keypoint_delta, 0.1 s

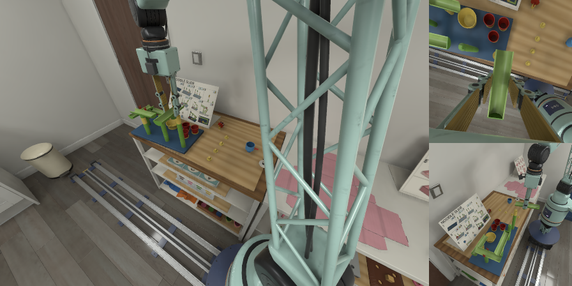R -200 337 586, 0 100 -1, 94 0 -35, 42. Base. Head -20 43. Camera 666, 0 68 73, 100 0 0

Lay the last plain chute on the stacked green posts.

R480498508502500491498500513 B500500500
